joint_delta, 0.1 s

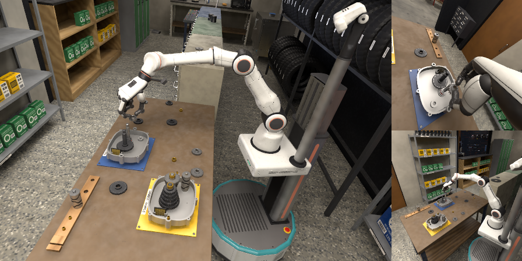R joints 12 33 68 15 61 -71, 795 -38 175, 2 2 -100, 87 49 3, 8, tips 25 45 155, 26 84 158, 9 64 89, -15 60 80, -31 59 73. Torso joints 461. Base. Camera 703 1018 839, -18 -80 -57, -98 15 10

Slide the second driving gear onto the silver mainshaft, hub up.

R485537449496495521492t501514494i502487493m500500500r500500500l501500500 B500500500
